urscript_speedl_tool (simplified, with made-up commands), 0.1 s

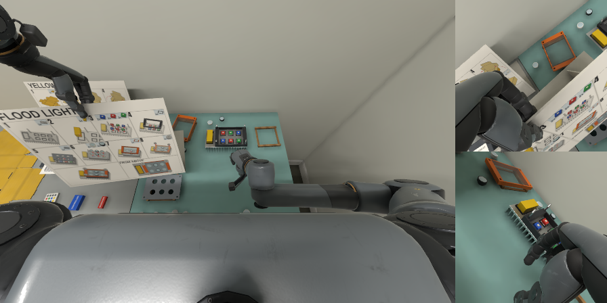R 44 599 244, 1 100 3, -36 -2 93, 23, tips 17 19 124, 26 73 125, 6 44 74, -13 40 67. L -384 310 289, 2 86 -50, 4 -50 -86, 0, tips 17 -37 123, 24 -52 125, 6 -50 125, -14 -42 56. Base. Head 0 62. Camera 688, 0 88 47, 100 0 0

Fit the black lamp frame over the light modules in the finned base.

right: speedl(in_tool([0.048, -0.135, 0.014, 0.01, -0.02, -1.40]), a=5)
right: rq_move(194)
right: set_thumb([0.000, 0.000, 0.000])
right: set_index([0.000, 0.000, 0.000])
right: set_middle([0.000, 0.000, 0.000])
right: set_ring([0.000, 0.000, 0.000])
left: speedl(in_tool([0.000, 0.000, 0.000, 0.00, 0.00, 0.00]), a=5)
left: rq_move(255)
left: set_thumb([0.000, 0.000, 0.000])
left: set_index([0.000, 0.000, 0.000])
left: set_middle([0.000, 0.000, 0.000])
left: set_ring([0.000, 0.000, 0.000])
set_base([0.000, 0.000, 0.00])
set_head([0.00, 0.00])
